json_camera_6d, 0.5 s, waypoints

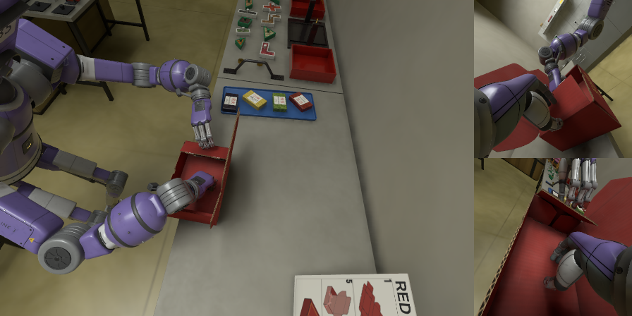R -124 117 791, -5 55 84, 48 -72 50, 39, tips 15 22 124, 20 76 125, 4 77 125, -13 77 121. L -107 -55 799, 21 85 48, 2 -49 87, 36, tips 15 -22 125, 21 -71 125, 4 -75 126, -12 -78 122. Base. Camera 1528, 6 -55 -83
{"right": {"position": [-0.124, 0.117, 0.791], "rotation": [-0.878, -0.422, 0.224, 0.475, -0.723, 0.502], "gripper": 0.039, "thumb": [0.015, 0.022, 0.124], "index": [0.020, 0.076, 0.125], "middle": [0.004, 0.077, 0.125], "ring": [-0.013, 0.077, 0.121]}, "left": {"position": [-0.107, -0.055, 0.799], "rotation": [-0.978, 0.175, 0.117, 0.015, -0.493, 0.870], "gripper": 0.036, "thumb": [0.015, -0.022, 0.125], "index": [0.021, -0.071, 0.125], "middle": [0.004, -0.075, 0.126], "ring": [-0.012, -0.078, 0.122]}, "base": [0.000, 0.000, 0.000]}

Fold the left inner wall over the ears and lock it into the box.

{"right": {"position": [-0.126, 0.122, 0.796], "rotation": [-0.880, -0.423, 0.218, 0.472, -0.720, 0.508], "gripper": 0.043, "thumb": [0.015, 0.018, 0.124], "index": [0.021, 0.076, 0.126], "middle": [0.004, 0.077, 0.126], "ring": [-0.013, 0.077, 0.122]}, "left": {"position": [-0.097, -0.022, 0.816], "rotation": [-0.956, 0.173, 0.237, 0.098, -0.570, 0.815], "gripper": 0.062, "thumb": [0.015, -0.009, 0.124], "index": [0.021, -0.088, 0.125], "middle": [0.004, -0.083, 0.125], "ring": [-0.013, -0.084, 0.122]}, "base": [0.000, 0.000, 0.000]}
